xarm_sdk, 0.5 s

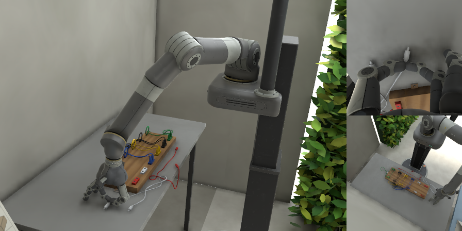R 444 419 15, 6 -2 -100, 98 -17 6, 0, tips 0 -8 158, 30 100 174, 0 10 160, -30 100 174. Base. Camera -93 1482 851, 26 -89 -37, -95 -30 6
arm.set_servo_cartesian([444.4, 419.1, 15.4, 176.3, 0.2, 80.1])
arm.set_gripper_position(0)
arm.move_thumb(0.0, -8.2, 158.4)
arm.move_index(30.3, 99.8, 173.8)
arm.move_middle(0.0, 10.4, 160.4)
arm.move_ring(-30.3, 100.2, 173.6)
base.move(0.0, 0.0, 0.0)

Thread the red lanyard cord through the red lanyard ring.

arm.set_servo_cartesian([445.3, 427.4, 6.4, 175.9, 0.1, 80.0])
arm.move_thumb(0.0, -13.2, 156.4)
arm.move_index(30.3, 110.2, 167.7)
arm.move_middle(0.0, 9.4, 157.4)
arm.move_ring(-30.3, 109.1, 168.7)
